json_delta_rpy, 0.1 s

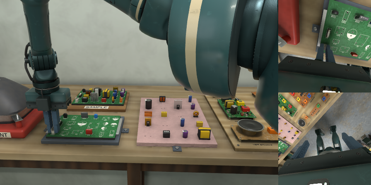R 351 -27 372, 0 0 -100, 0 -100 0, 110. L 87 671 21, 0 0 -100, 51 -86 0, 8. Base. Camera -282 120 372, 78 52 -36, 55 -83 0

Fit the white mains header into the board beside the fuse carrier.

{"left": {"grip": 0.21}}
